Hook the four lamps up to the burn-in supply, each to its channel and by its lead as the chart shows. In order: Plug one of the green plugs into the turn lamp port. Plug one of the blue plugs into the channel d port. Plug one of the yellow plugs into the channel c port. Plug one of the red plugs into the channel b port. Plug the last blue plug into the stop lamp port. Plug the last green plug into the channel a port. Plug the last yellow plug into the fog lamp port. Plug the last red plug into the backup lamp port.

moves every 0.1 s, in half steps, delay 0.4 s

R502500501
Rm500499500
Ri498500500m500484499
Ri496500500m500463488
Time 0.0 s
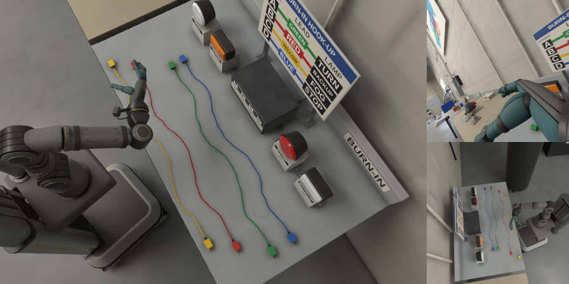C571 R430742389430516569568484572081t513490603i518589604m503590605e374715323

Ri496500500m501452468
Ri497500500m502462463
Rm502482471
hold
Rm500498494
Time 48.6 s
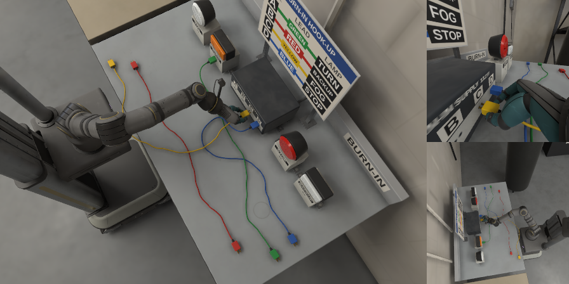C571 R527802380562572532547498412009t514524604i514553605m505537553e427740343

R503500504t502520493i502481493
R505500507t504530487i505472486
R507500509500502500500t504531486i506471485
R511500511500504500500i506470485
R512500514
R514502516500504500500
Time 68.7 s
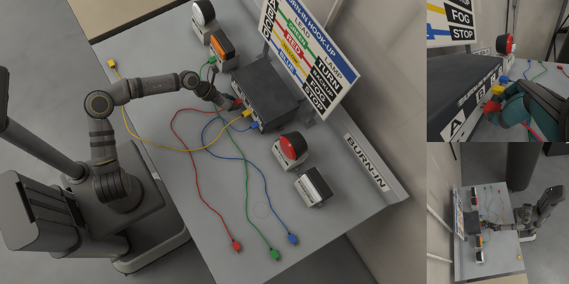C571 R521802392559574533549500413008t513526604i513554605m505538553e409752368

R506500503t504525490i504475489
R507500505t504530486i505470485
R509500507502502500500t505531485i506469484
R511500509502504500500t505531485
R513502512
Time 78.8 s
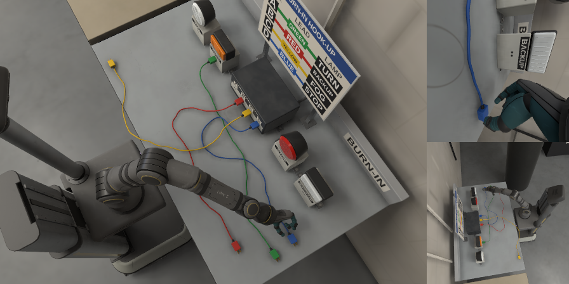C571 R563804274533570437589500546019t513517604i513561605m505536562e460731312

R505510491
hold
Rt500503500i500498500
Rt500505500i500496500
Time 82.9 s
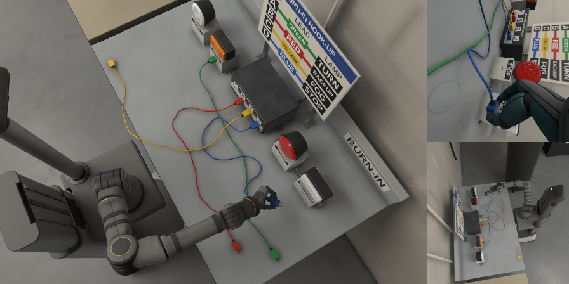C571 R549793298568570481526501596008t513525604i513554605m506538553e439750255

R464502560500448500500
R466502562500448500500
R466504562500448500500
R474512563500450500500
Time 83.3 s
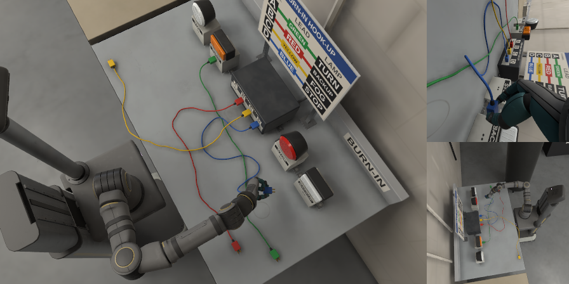C571 R543793308571570500499500600008t513525604i513554605m506538553e440761251

R486524565500452500500
R502534561500460500500
R519542553500472502500
R525538540
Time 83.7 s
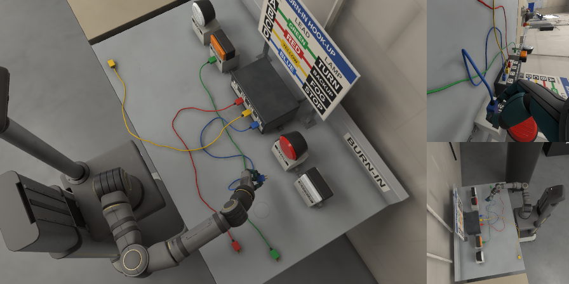C571 R538793317569570517475500597008t513525604i513554605m506538553e445768251

R519526523
hold
R503504504
hold
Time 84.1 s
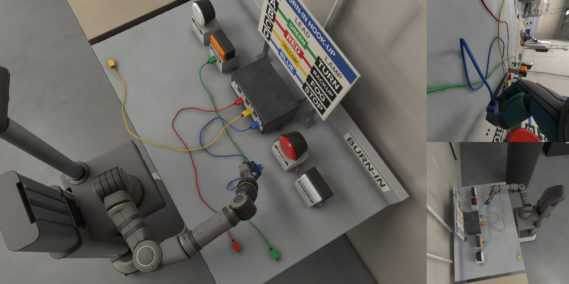C571 R538798327563570534453500588008t513525604i513554605m506538553e453774254

hold
hold
R500500500
hold
hold
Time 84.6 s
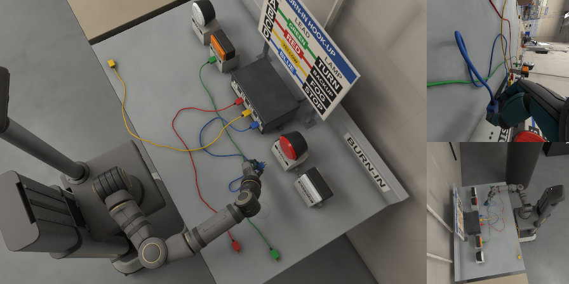C571 R540801330562570534451500587008t513525604i513554605m506538553e456775256

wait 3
R523502509e520510515
R544504518502500498500
R563506524
R567506527
R555504523
R542502520
R528500516
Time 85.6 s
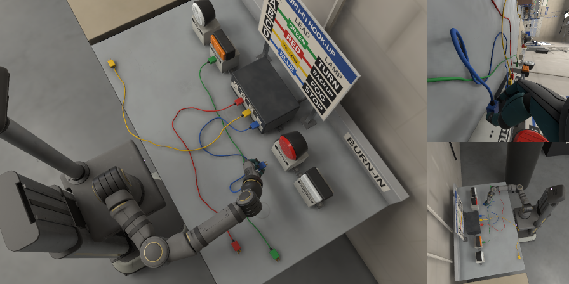C571 R542801330562570534451500587008t513525604i513554605m506538553e458776258

R521498513
R513498508
R508498503500502500500
hold
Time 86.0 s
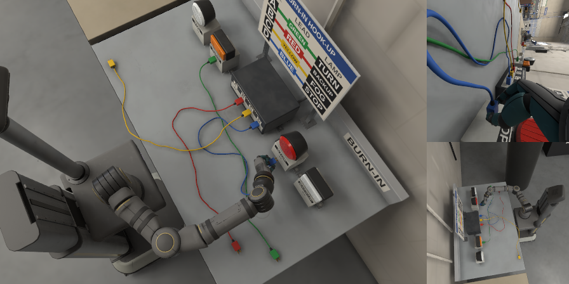C571 R551802334562570535451499587008t513525604i513554605m506538553e466777265

R504500503
hold
hold
R506500503t503525490i504477490
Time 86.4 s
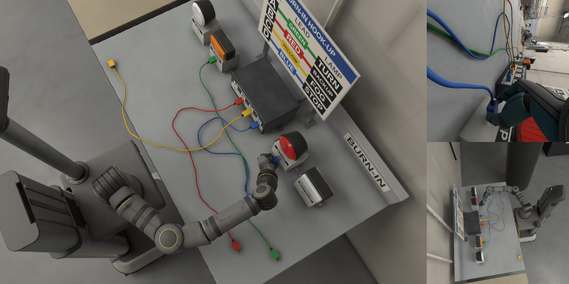C571 R553802335562570535451500587008t513525604i513554605m506538553e468776267

R508500501t503530486i505472486
R512500502500498500500t504531485i506471485
R514502502500496500500
R518502504t503530486i506470485
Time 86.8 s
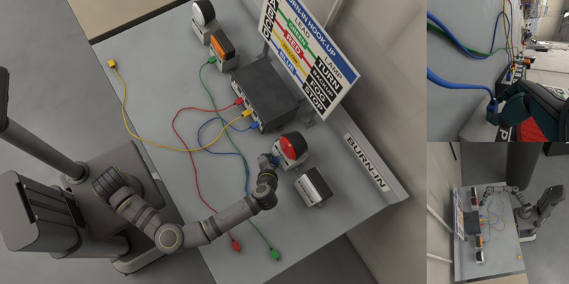C571 R554802335563570535452500588008t513525604i513554605m506538553e468776267

R522502505500496500500
R524502505500496498500
R526504505500496498500
R528504506500496498500
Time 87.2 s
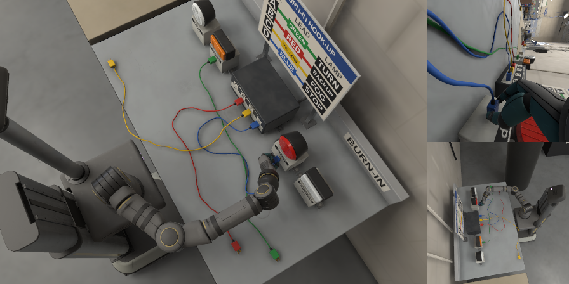C571 R554802335562570536451500587007t514526604i513554605m506538553e468776268

R526504505500496500500
R522502503500500500500
R518504504500504498500
R514504504500508498500
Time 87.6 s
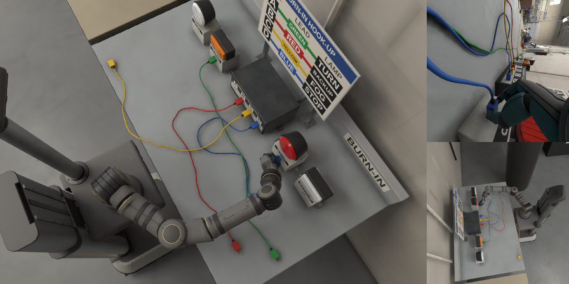C571 R556802336561570537448500585007t515527604i513554605m506538553e470777271

R508504503500510498500
R502504502502510500500
R496504499502510500500
R494502499
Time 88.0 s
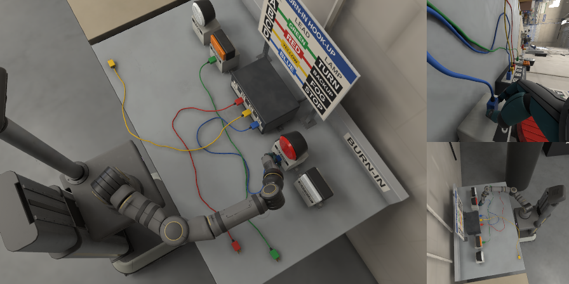C571 R557801336560570538447500585006t517528603i513556605m506538553e472777273

R494502499
R496500499
hold
hold
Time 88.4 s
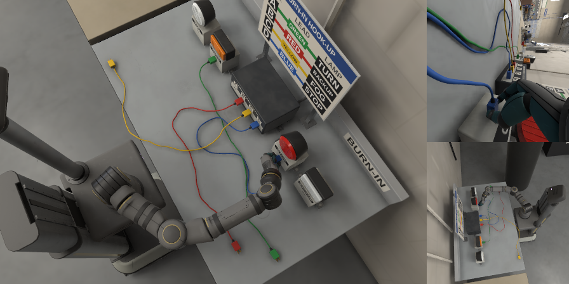C571 R556802336562570536451499587006t515528603i513555605m506538553e470776270

Rt504529486
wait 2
Rt502516494i503483494
R500500502t499500500i500499500
Rt500499500i500501500
R502500502t500499500i500502500
Rt500499500i500502500
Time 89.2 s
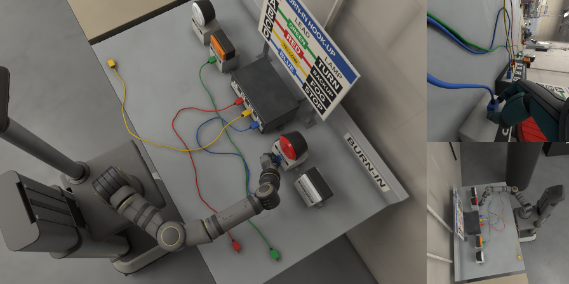C571 R556802336563570535452499588007t513527604i513555605m506538553e469776269

Rt500498500i500502500
Rt500490500i500508500m500499503
Rt500488500m500499506
Rt500491500i500505500m500498506
Rt500496500m500500505
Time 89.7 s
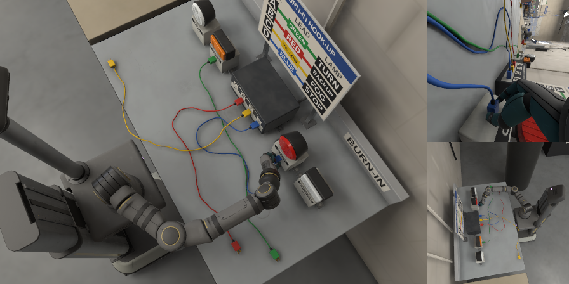C571 R556802336563570535452499588011t513524604i512558605m506538553e469776269

R496496499m500500504
R483482492
R466462479
R452446464500506500500
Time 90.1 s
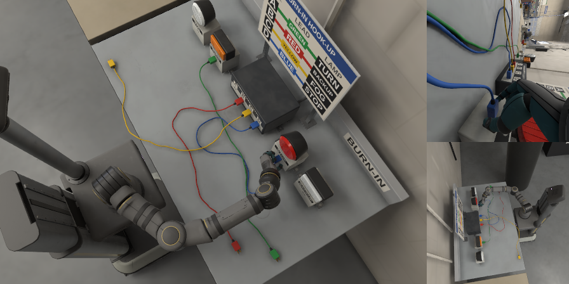C571 R556802336563570535452499588024t513514604i512565605m506536559e469776269

R444442448498516500500e435470439
R450452437500528500500e426470436
R461464430500540502500e419468439
R475480428500548502500e422466449
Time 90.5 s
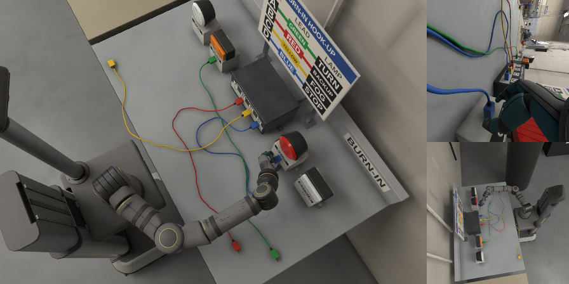C571 R553799334563570535452499588024t513513604i512565605m506536562e467775267

R483488429500552502500
R489496430500552502500
R491498430500552502500
R491500430500552500500
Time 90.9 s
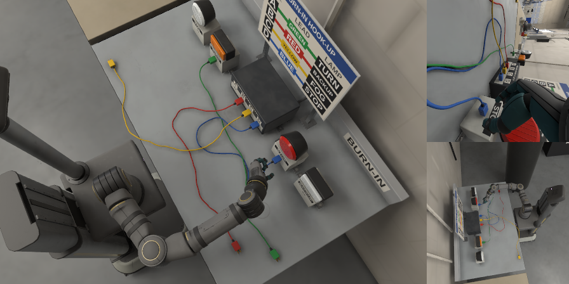C571 R546791325567570525466500594025t513513604i512565605m506536562e457771258

R491498430500552500500
R491500430500552500500
R493502430500554502500
R493502432500554502500
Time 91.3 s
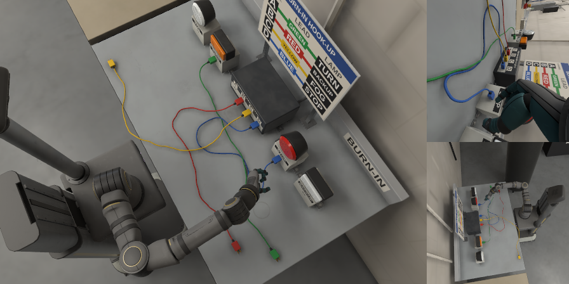C571 R544791313571570505494500600025t513513604i512565605m506536562e446764252

R495504431500554502500
R493504430500552500500
R495506431500552500500
R495506431500552500500
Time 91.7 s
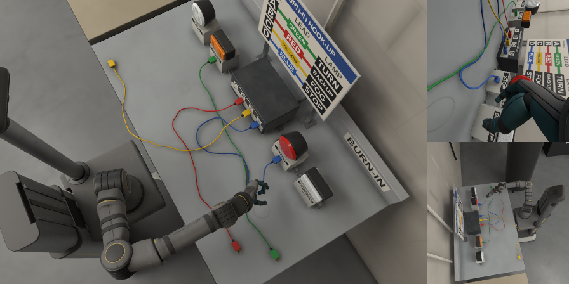C571 R543790303570570487518500598024t513513604i512565605m506536562e435753252

R495508431500554502500
R495510431500554502500
R497510431500554502500
R499512429500550500500
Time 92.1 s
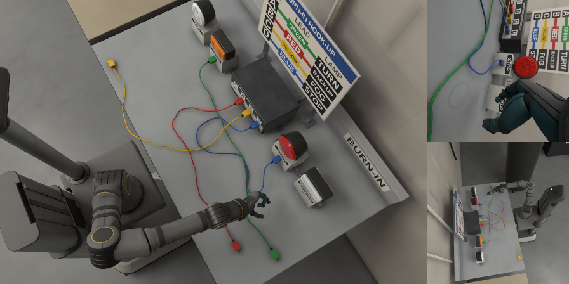C571 R541791290562571466548499588024t513513604i512565605m506536562e429738260

R503514432500546500500
R507516432498538498500
R512526437498530498500
R515528447
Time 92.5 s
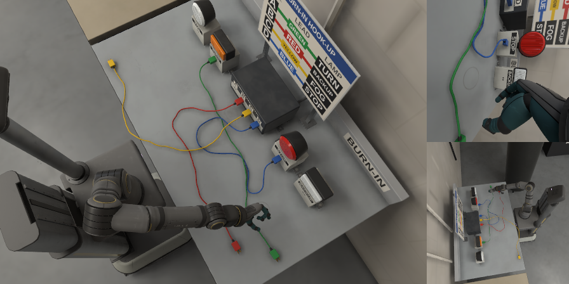C571 R540794279549572451571500571024t513513604i512565605m506536562e430724279

R511526465498510500500
hold
hold
R500502498
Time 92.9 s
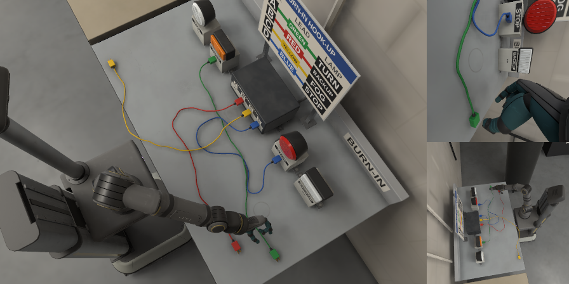C571 R541797269539572442583499555024t513513604i512565605m506536562e436720294

hold
hold
hold
R515512492
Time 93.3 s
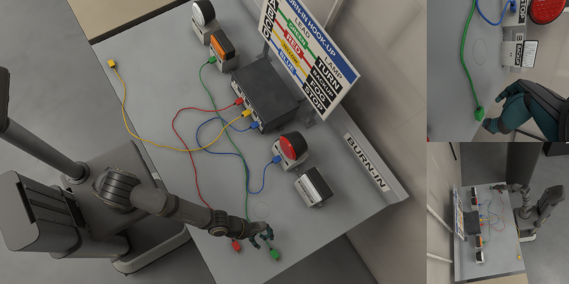C571 R542800265537571441585500553024t513513604i512565605m506536562e440721295

R529522482t500505500i501495500
R538534473t500502500i501498500
R540538469t500504500i501496500
R534538470t501510498i501490498m500500498
R528536471t500502500i500498500m500500501
R521534475t499499500i499502500
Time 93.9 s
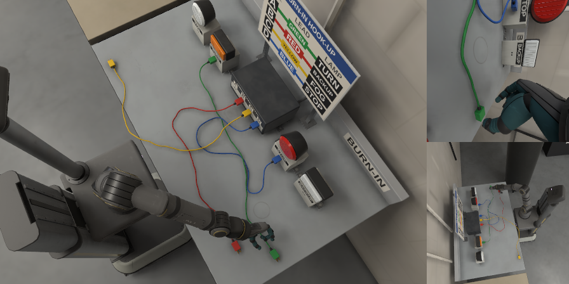C571 R543801264537571440585500553024t513514604i512564605m506536562e442722294

R517530480
R510522487
hold
hold
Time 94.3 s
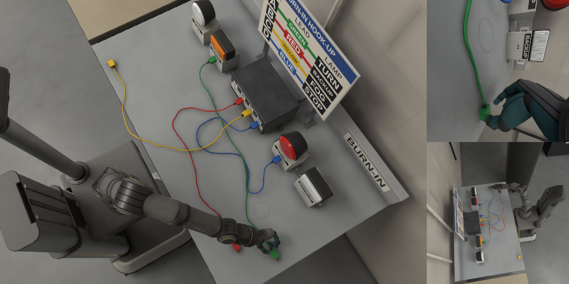C571 R548806260537571441585500553014t513520604i514557605m506536561e449726290

Rt500502500i500498500
Rt500504500i500496500
Ri500496500
Rt500503500i500496500
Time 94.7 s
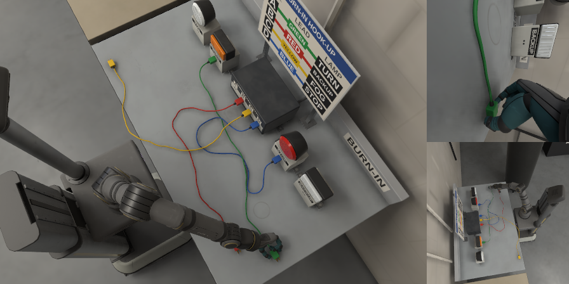C571 R550811257537571440585500553019t512517604i513561605m506536563e452729288

Rt500503500i500496500
Ri500496500
Rt500503500i500496500
Rt500503500
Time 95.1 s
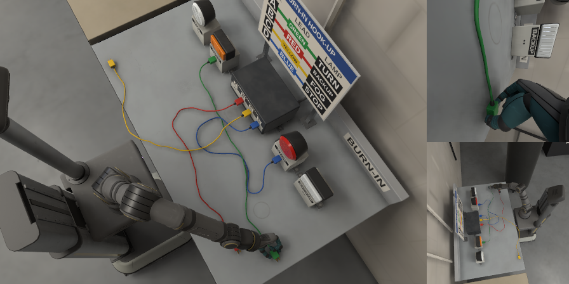C571 R550811257537571440585500553014t513521604i513558605m506536563e452729288

Ri500496499m500500499
Rt501509498i502490497m500500498
Rt502515495i503484494m500500497
Rt502516495i503484494
Rt501517494i502484494m500500497
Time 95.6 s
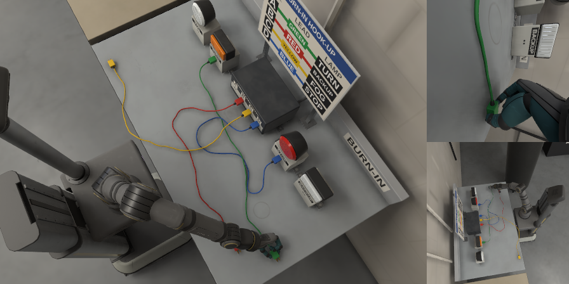C571 R550811257537571440585500553010t513523604i513555606m506536563e452729288

Rt501517495m500500497
hold
Rm500500497
hold
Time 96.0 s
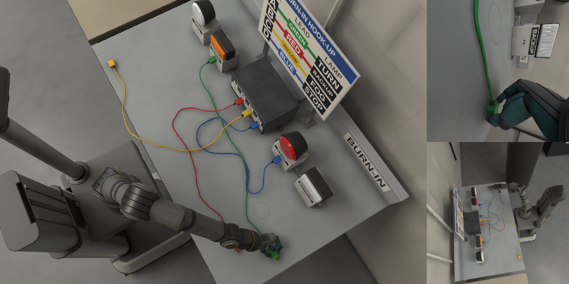C571 R550811257537571440585500553008t513524604i513553605m506536560e452729288

hold
R500472502m500500498
R499446506
R491420519500494500500
R483414540500488502500m500501498
R469426571500476502500
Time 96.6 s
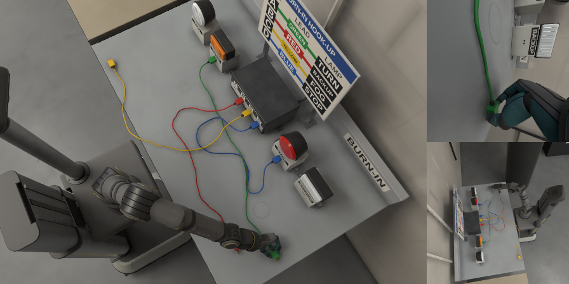C571 R550811257537571440585500553008t513524604i513553605m506536556e452729288

R457446599500468500500
R448468620500460500500
R444482632500458500500
R444488636500456500500
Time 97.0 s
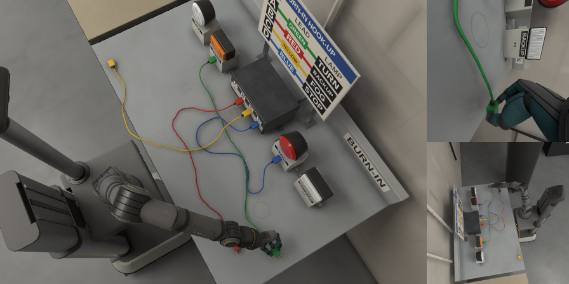C571 R550803258538571441584500554008t513524604i513553605m506537554e445726285

R444492638500456500500
R442492638500454500500
R442494638500454500500
R442494636500454500500
